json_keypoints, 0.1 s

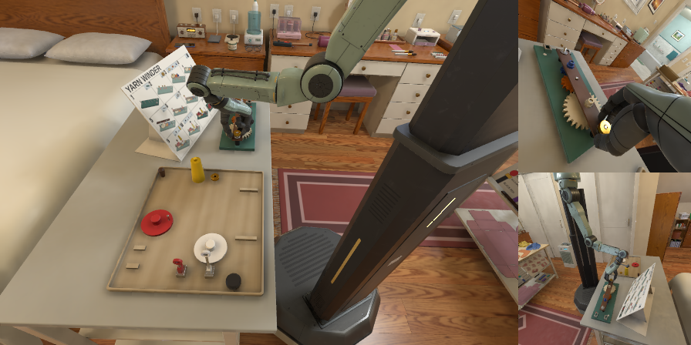R 438 233 77, -1 0 -100, 13 -99 0, 29, tips 19 31 149, 30 79 149, 8 81 149, -13 51 68. Base. Camera -282 526 630, 62 -35 -70, -45 -89 5
{"arm": {"points": [439.3, 232.3, 197.3, 435.3, 257.1, 77.3, 441.6, 208.0, 77.2], "thumb": [19.0, 31.0, 148.5], "index": [30.4, 78.5, 149.4], "middle": [8.0, 80.7, 149.2], "ring": [-13.4, 50.7, 67.9]}, "base": [0.0, 0.0, 0.000]}

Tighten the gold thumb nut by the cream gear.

{"arm": {"points": [436.9, 232.3, 197.2, 423.6, 255.8, 77.2, 450.4, 209.1, 77.2], "thumb": [19.1, 29.4, 148.5], "index": [30.4, 81.1, 149.4], "middle": [8.0, 83.3, 149.2], "ring": [-13.4, 48.7, 76.7]}}
